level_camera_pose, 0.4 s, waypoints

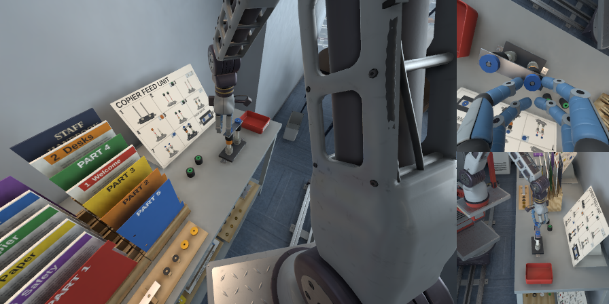R -15 422 513, -1 100 1, -7 1 -100, 28, tips 18 -23 146, 18 22 146, -18 10 143, -18 -10 143. Head -9 47. Camera 574, 0 73 68, 100 0 0
R496605378499600501493501400028t500500500i500500500m500500500r500500500 E500500

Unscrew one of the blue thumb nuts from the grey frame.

R497605379499600501474501403034t500498500i500503500m500514503r500485503 E499500
